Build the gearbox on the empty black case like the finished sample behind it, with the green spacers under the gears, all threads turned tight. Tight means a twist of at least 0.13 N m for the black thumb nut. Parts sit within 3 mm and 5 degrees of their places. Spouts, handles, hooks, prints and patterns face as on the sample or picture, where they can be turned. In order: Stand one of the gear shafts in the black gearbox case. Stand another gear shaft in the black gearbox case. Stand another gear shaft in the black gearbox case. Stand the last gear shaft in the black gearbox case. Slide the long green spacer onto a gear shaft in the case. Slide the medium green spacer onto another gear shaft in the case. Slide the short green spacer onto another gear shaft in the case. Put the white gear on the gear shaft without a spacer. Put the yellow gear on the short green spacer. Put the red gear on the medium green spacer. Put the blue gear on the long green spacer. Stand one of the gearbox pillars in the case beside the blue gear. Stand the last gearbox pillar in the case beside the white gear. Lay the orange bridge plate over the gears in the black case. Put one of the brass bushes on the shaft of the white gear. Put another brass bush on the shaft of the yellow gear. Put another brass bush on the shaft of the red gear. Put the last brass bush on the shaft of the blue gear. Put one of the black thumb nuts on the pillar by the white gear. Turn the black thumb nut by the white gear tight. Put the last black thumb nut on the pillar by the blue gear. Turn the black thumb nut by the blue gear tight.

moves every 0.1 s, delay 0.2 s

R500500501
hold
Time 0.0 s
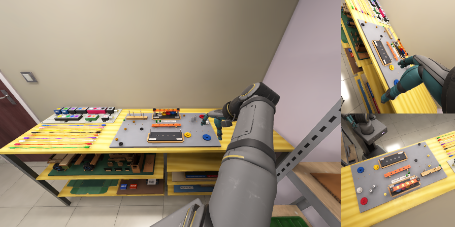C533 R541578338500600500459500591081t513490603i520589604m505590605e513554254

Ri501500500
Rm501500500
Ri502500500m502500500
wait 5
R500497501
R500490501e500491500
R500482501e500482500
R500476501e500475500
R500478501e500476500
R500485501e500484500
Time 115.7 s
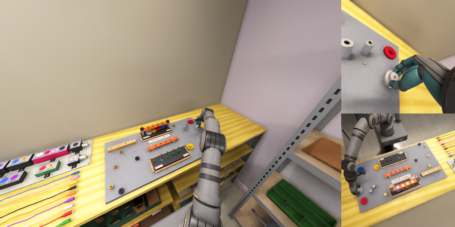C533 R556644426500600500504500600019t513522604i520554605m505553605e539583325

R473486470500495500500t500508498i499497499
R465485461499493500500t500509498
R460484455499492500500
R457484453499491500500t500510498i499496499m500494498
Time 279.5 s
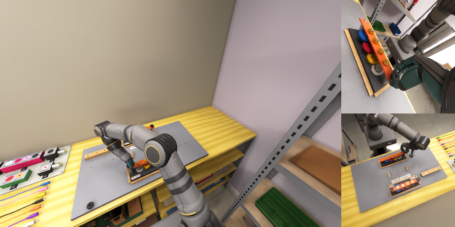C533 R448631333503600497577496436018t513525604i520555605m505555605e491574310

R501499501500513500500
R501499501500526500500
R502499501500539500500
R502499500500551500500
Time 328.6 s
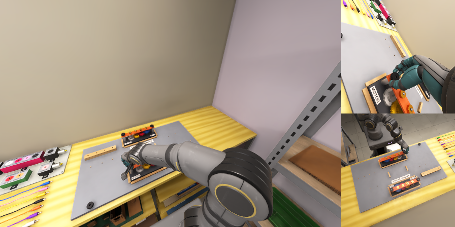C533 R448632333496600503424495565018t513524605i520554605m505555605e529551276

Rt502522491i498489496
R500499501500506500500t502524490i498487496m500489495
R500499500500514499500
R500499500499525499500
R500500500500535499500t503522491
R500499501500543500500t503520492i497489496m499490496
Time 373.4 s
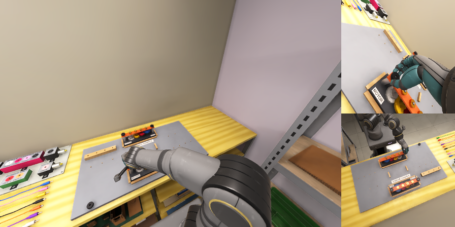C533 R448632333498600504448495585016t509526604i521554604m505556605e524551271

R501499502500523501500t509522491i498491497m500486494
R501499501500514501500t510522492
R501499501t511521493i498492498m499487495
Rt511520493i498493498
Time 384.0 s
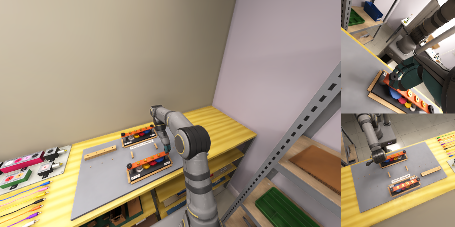C533 R493628354500600500532500405018t513523604i520554605m505552605e515564310

hold
R500500499
hold
R500500500
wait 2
R499502500
R498505499
R498507499
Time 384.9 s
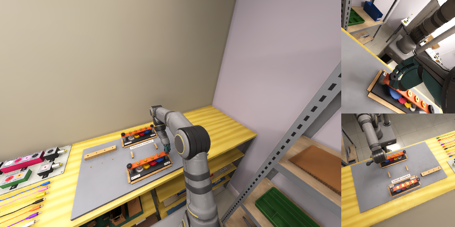C533 R493628354500600500532500405018t513523604i520554605m505552605e515564310

R499507500
hold
hold
R501501500
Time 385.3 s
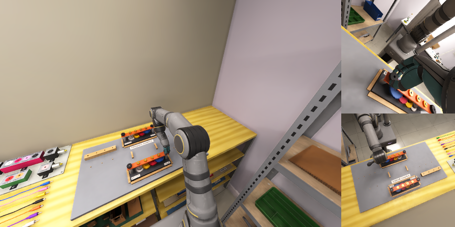C533 R493630354500600500532500405017t513523604i520554605m505551605e515564310

hold
hold
R501500501500508500500
R501501501500518500500
R501501501500533500500
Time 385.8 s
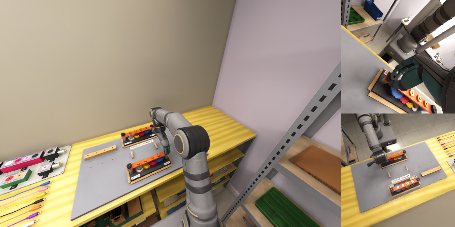C533 R493630354500600500530500405017t513523604i520554605m505551605e515564310

R501501501500545500500
R501501501500557500500
R502501500500565500500
R502501500500570500500
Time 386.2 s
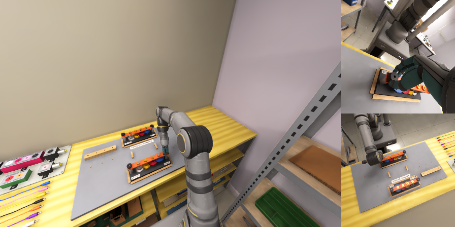C533 R493631354500600500484500401017t512523604i520553605m505551605e518563309

R502501500499572501500
R502501501499573501500
R502501500500573501500
R501500500500573500500
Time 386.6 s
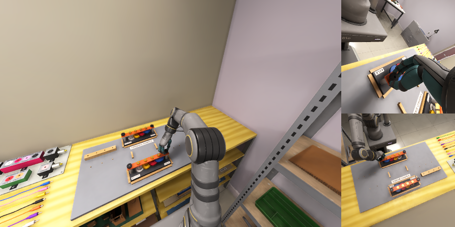C533 R493631354500600500411500455017t511522604i520553605m505551605e522557299

R501501499500573500500t503510498m500497499
R501501499499572500500
R501501499499572500500
R500501499500568500500
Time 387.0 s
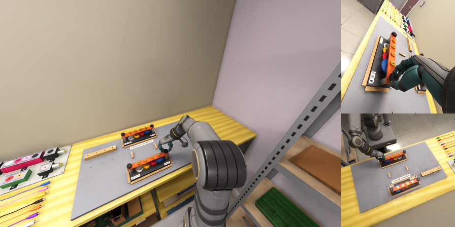C533 R493631355500600500404500528018t511523604i520553605m505552605e521551279

R500501499500565500500
R499501499501561500500
R498500499501559500500e462509466
R498499500501559500500t504509498m500494499
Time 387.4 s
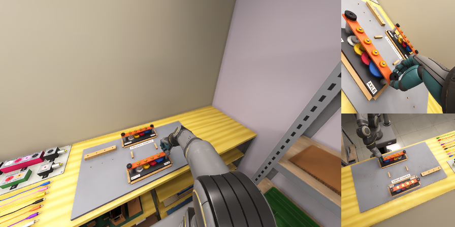C533 R493631355500600499460501592018t511523604i520554605m505553605e518552263

R498500500501563500500e421527475
R499501501500567499500
R500503500499571499500e406553497
R500504501499572499500
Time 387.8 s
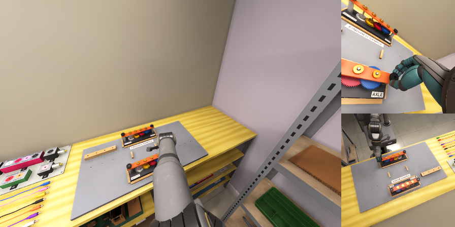C533 R493630355499600500533500594018t513523604i520554605m505553606e495559254

R499504501499573499500
R499503501500573499500
R499502501500573499500
R500502501499572500500
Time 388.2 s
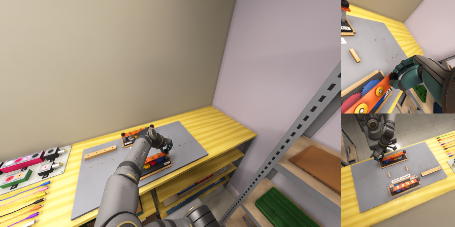C533 R493630355499600500589501546018t513523604i520554605m505553606e470578262

R500502501499572500500
R500503501499572500500e501515567
R500503501499572500500e515500564
R501502501499571500500e526488557
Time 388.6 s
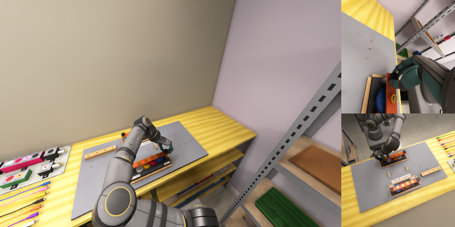C533 R493631355500600501593500463018t513523604i520554605m505553606e465587283

R501502501499566501500e536475547
R501501501499559500500e541469535
R501501501499547500500e537471524
R501500501500534500500e527480515
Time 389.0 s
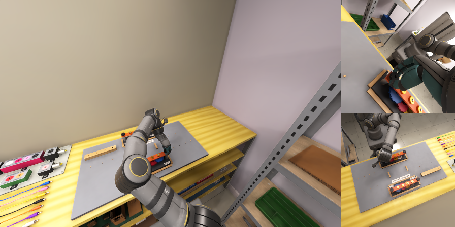C533 R493631355500600500539500408017t513523604i520553605m505552606e475581300

R501501501500520500500
Rm500494497
hold
hold
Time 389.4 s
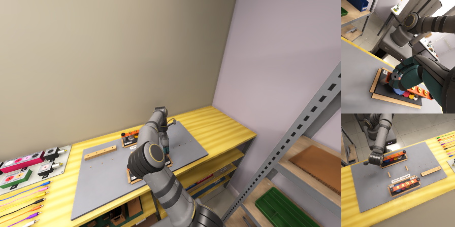C533 R493631355500600500509500400017t514523604i520553605m505552606e482576303

Rt501509498
Rt500504499i500498499m500497499
Rt500499500i500501500m500500501
Rm500501500
Rt500499500i500502500m500502500
Rt500498500i500502500m500502499
Rt500497500i500504500m500503500
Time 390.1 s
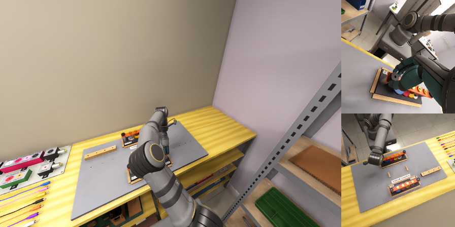C533 R493631355500600500509500400021t514521605i520555605m505554606e482576303

Rt500495500i500505500m500508499
Rt500498500
Rm500504500
Rt499500500
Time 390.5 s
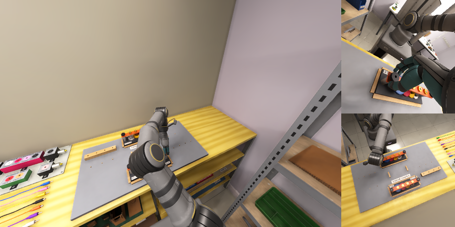C533 R493631355500600500509500400031t513518604i520560605m506561605e482576303

R500499500500494500500
R500499501499486500500m500499500
R500498501499473500500
R500498501498460500500e496495487
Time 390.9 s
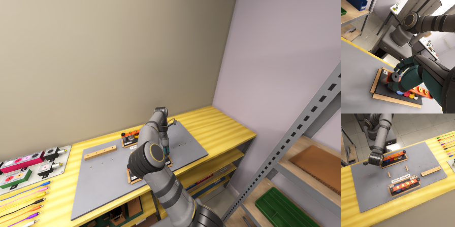C533 R493631355500600499518499402031t513518605i520560605m506561605e481576303

R500498500499447500500
R500499500499438499500e498483467
R500499500499433499500
R500499500499431498500e511472454
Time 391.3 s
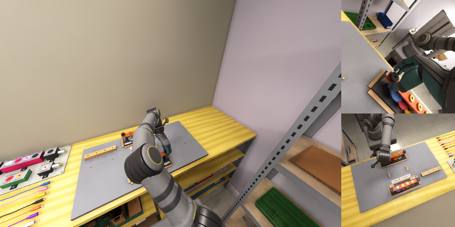C533 R493631355501600499573498431031t512518605i520560605m506561605e480573296

R500499500500430498500
R500499500500429498500e539463454
R500500500500435499500
R500500500500443499500e561468477
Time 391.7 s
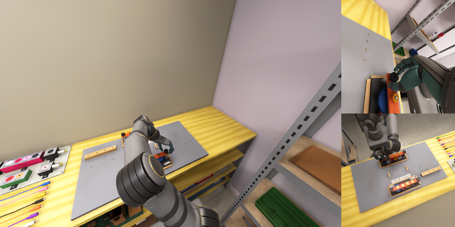C533 R493630355504600500600496508031t512518605i520560605m506561605e486562280

R501500500500452500500
R501502500500457500500
R501504500500461500500e597491531
R500504501500463500500e589502532
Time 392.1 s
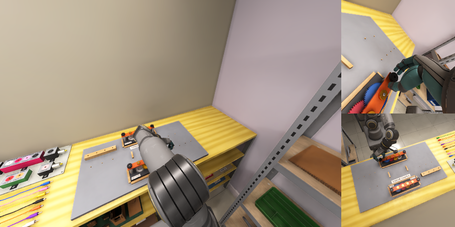C533 R493630354503600502582496557031t512518605i520560605m506561605e510552276

R499500502501464501500e574510521
R500497501501460501500
R500498501500449501500
R501499501500439500500
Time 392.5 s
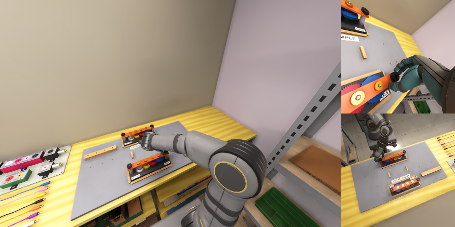C533 R493631354502600503549496587031t512518605i520560605m506561605e538554284

R501499501500432500500e582550498
R501500500501433501500
R501500501501437501500
R501501501501445501500
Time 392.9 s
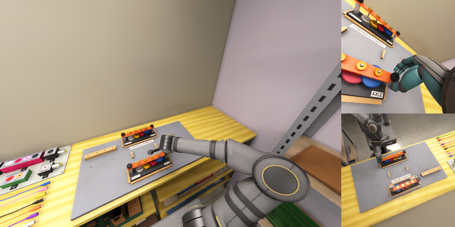C533 R493631354499600503467497594031t512518605i520560605m506561605e566570285

R501501502501457500500
R500502501500470500500
R500501501500484500500
hold
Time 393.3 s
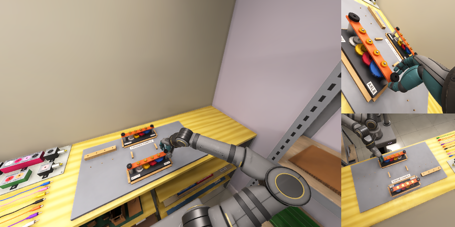C533 R493631354496600503429495570031t512518605i520560605m506561605e578588290

R500500500
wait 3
R500500501500498500500
R500499501500491500500
R500499501500481500500
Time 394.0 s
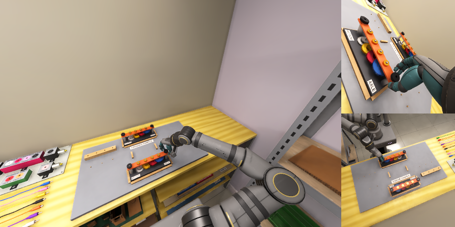C533 R493631354496600503425495566031t512518605i520560605m506561605e579590291

R500499501500467500500
R500499501500455500500
R499499501500445500500e488541544
R499500501500439500500
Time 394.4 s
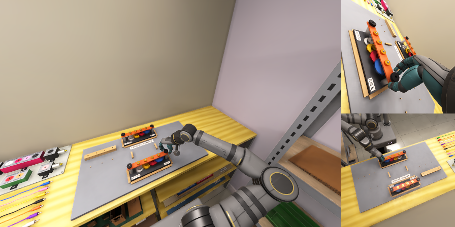C533 R493631355496600502410495544031t512518605i520560605m506561605e580600298

R499500501500436500500e468527552
R499500501500435500500
R499500501500435500500
R499500501500435500500e453491539
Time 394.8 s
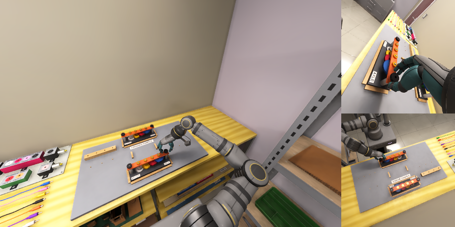C533 R493631354496600498406495465031t512518605i520560605m506561605e570610315

R499500501501435500500e452471530
R499499501501436500500e451458522
R499499501501438499500e451447511
R499500500500443499500e449437500
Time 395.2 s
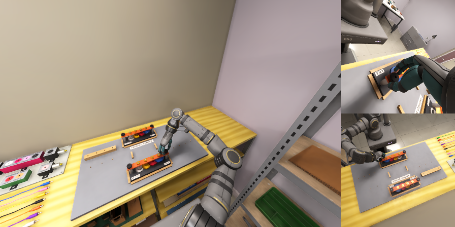C533 R493631354497600496449495414031t512518605i520560605m506561605e555603326

R500499500500453500500e455439491
R500499500500466501500e463452488
R501499501501480501500
hold
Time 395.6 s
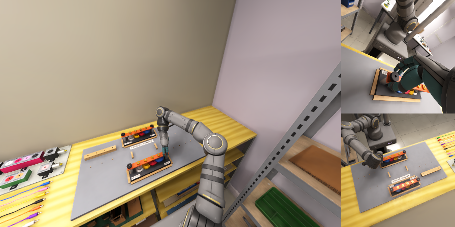C533 R493631354501600495511495401031t512518605i520560605m506561605e539584326

hold
hold
R500500500500500500500
Rt500503500i500498500m500497500
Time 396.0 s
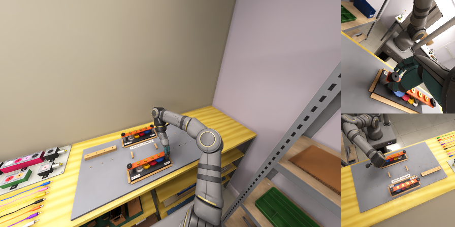C533 R493631355501600496523496403031t512518605i520560605m506561605e537581325

Rt500505500i500496500m500495500
Rt500505500i500496500m500495500
Rt500505500i500496500m500495500
Rt500504500i500496500m500496500
Rt500500499i499500500m500499500
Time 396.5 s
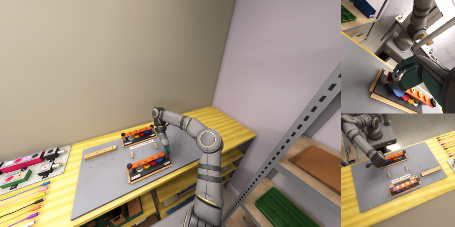C533 R493631355501600496523496403021t513522604i520556605m506555606e537581325

Rt501505499i499499500m500498499
Rt501510497i499497499m500495498
R500500500500501500500t501513496i499494498m499494497
R500500500500508500500
R501500500500518500500t501513496i499493498m500493497
R501499500500532500500
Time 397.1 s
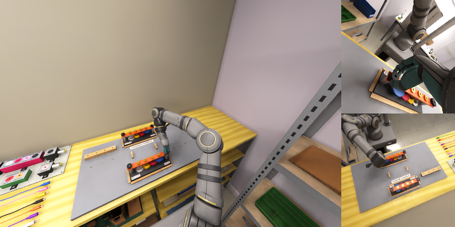C533 R493631355501600496521496402018t512525604i520555605m505554605e537581325

R501499500500545500500
R502499499500557500500
R502499499499565500500t502513496
R501499499499570501500
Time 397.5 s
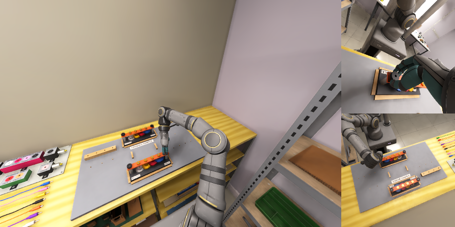C533 R493631354499600496474496403017t512524604i520555605m506553605e543578320

R501499499500572501500
R501499499500572500500
R500499498500572500500
R500499499500572501500
